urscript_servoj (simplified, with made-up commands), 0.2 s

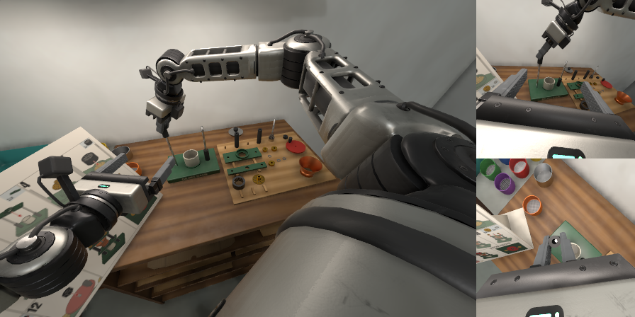R joints 100 43 -102 85 -90 58 15, 596 -196 206, 42 22 -88, 47 -88 0, 18. L joints 84 29 -106 124 -13 -47 -81, 431 -88 241, 63 -76 -17, -77 -64 0, 106. Torso joints 404. Base. Head -44 44. Camera 99 -57 501, 52 -50 -69, -69 -72 0
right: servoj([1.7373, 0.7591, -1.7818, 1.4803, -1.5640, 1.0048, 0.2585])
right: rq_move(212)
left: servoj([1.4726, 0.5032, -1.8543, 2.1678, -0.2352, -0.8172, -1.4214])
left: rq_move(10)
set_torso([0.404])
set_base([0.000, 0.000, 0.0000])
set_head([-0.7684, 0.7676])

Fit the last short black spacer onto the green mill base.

right: servoj([1.6767, 0.7415, -1.8108, 1.4498, -1.5881, 0.9398, 0.2524])
right: rq_move(254)
left: servoj([1.4796, 0.5014, -1.8518, 2.1532, -0.2225, -0.8010, -1.4187])
set_torso([0.400])
set_base([0.000, 0.000, -0.0002])
